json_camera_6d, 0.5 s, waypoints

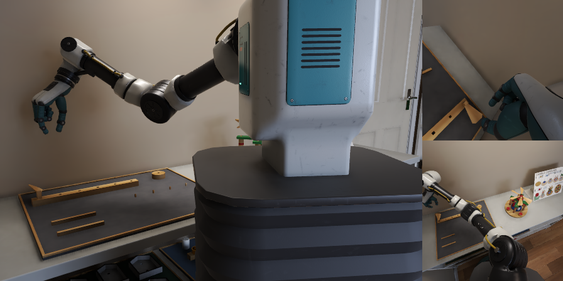R -465 -35 991, -3 97 25, -63 17 -76, 13, tips 15 27 125, 15 66 126, 6 44 74, -10 40 66, -21 39 59. Base. Camera 1205, 0 -98 -20
{"arm": {"position": [-0.465, -0.035, 0.991], "rotation": [0.777, 0.184, -0.602, -0.629, 0.174, -0.758], "gripper": 0.013, "thumb": [0.015, 0.027, 0.125], "index": [0.015, 0.066, 0.126], "middle": [0.006, 0.044, 0.074], "ring": [-0.010, 0.040, 0.066], "little": [-0.021, 0.039, 0.059]}, "base": [0.000, 0.000, 0.000]}

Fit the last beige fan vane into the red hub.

{"arm": {"position": [-0.501, 0.125, 0.979], "rotation": [0.573, 0.128, -0.810, -0.820, 0.110, -0.562], "gripper": 0.012, "thumb": [0.015, 0.028, 0.125], "index": [0.015, 0.066, 0.126], "middle": [0.006, 0.044, 0.074], "ring": [-0.010, 0.040, 0.066], "little": [-0.021, 0.039, 0.059]}, "base": [0.000, 0.000, 0.000]}
